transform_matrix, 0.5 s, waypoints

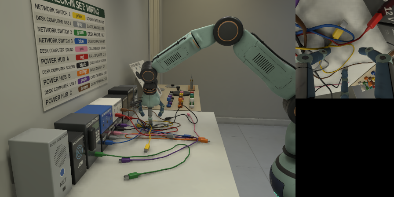R 549 -189 36, 4 -38 -92, 12 -92 38, 80, tips 0 -48 147, 41 24 146, -41 24 147. Base. Camera 354 903 381, 18 -96 -22, -98 -19 -1
matrix: 0.992 0.118 0.043 0.549 0.125 -0.915 -0.383 -0.189 -0.006 0.385 -0.923 0.036; gripper: 0.080; thumb: 0.000 -0.048 0.147; index: 0.041 0.024 0.146; middle: -0.041 0.024 0.147
base: 0.000 0.000 0.000

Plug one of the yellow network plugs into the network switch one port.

matrix: 0.992 0.118 0.044 0.549 0.125 -0.916 -0.382 -0.189 -0.005 0.384 -0.923 0.034; index: 0.042 0.024 0.146
